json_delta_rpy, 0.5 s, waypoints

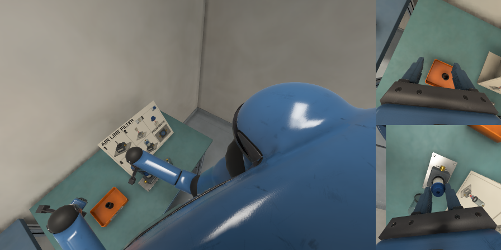R 436 -38 971, 0 0 -100, 69 72 0, 34. L 461 286 1039, 44 24 -86, 47 -88 0, 69. Base. Camera 86 -48 1763, 46 -39 -80, -65 -76 0

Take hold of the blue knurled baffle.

{"right": {"position": {"x": 0.4, "y": 0.1, "z": 0.4}, "rotation": {"roll": -0.2, "pitch": 0.3, "yaw": 62.9}, "grip": 0.37}, "base": {"forward": -0.1, "left": 0.0, "turn_left": 0.0}}
